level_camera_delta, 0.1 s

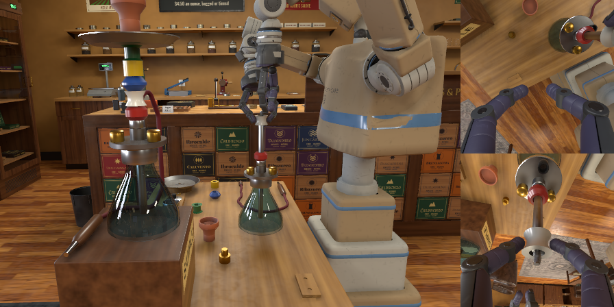R 88 122 988, 10 86 -50, 98 0 19, 31, tips 0 -24 146, 0 24 146. L 94 77 849, 0 100 0, 42 -1 91, 22, tips 0 20 146, 0 -19 147. Base. Camera 462, 0 22 97, 100 1 0

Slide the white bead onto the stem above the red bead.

R500529500500500500485t500514496i500480493 L500500500500500500501t500499500i500500500 B500500500
